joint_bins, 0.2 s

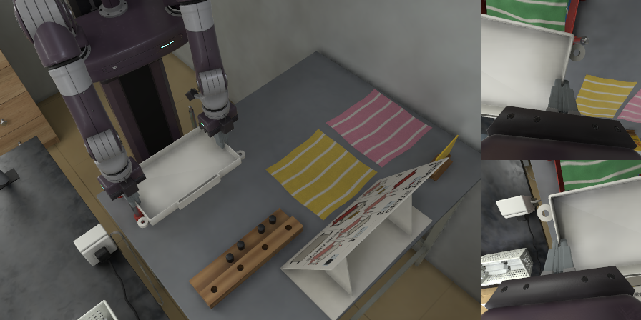R joints 5 39 26 84 0 31 -13, 492 -230 217, 1 0 -100, -12 99 0, 3. L joints -18 44 13 96 0 27 25, 460 55 214, 1 -1 -100, -12 99 -1, 3. Torso joints 850. Base. Camera 1157 -249 1122, -54 27 -80, 54 84 -8

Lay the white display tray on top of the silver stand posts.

130 104 143 159 128 106 126 0 121 108 140 157 128 107 134 0 128 128 128 128
